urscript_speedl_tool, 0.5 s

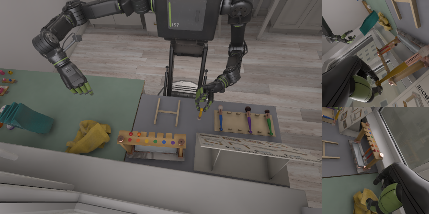R -364 579 426, 0 100 -1, 64 -1 -77, 22, tips 15 21 124, 15 72 125, 7 44 74, -10 40 66, -21 39 60. L 127 673 362, -27 6 -96, 96 0 -27, 2, tips 15 -35 124, 16 -60 126, 7 -45 62, -10 -43 56, -22 -42 51. Base. Camera 871, -7 87 49, 100 8 0

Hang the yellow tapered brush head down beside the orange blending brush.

speedl(in_tool([0.000, 0.001, 0.000, 0.00, 0.00, 0.00]), a=5) # right
rq_move(197) # right
set_thumb([0.000, 0.000, 0.000]) # right
set_index([0.000, 0.000, 0.000]) # right
set_middle([0.000, 0.000, 0.000]) # right
set_ring([0.000, 0.000, 0.000]) # right
set_little([0.000, 0.000, 0.000]) # right
speedl(in_tool([-0.016, -0.198, 0.095, 0.19, -0.06, 0.01]), a=5) # left
rq_move(255) # left
set_thumb([0.000, 0.000, 0.000]) # left
set_index([0.000, 0.000, 0.000]) # left
set_middle([0.000, 0.000, 0.000]) # left
set_ring([0.000, 0.000, 0.000]) # left
set_little([0.000, 0.000, 0.000]) # left
set_base([0.000, 0.000, 0.000])
